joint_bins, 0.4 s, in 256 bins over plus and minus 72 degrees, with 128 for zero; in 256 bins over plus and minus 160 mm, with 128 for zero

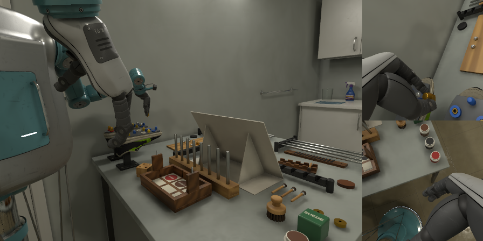R joints 84 18 -69 84 -84 95 -114, 413 -7 378, -72 23 -65, 69 19 -70, 96, tips 15 -12 123, 21 106 124, 4 106 125. L joints -48 31 75 114 24 -97 69, 24 702 257, -2 3 -100, 40 -91 -3, 4, tips 16 -34 124, 16 -60 125, 7 -45 63. Torso joints 433. Base. Camera 671 -229 416, -42 89 -18, 91 42 -4

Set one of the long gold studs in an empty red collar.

128 127 128 127 128 128 128 255 128 128 128 128 128 128 128 128 128 128 128 128 127 128 128 128 0 128 128 128 128 128 128 128 128 128 128 134 74 132
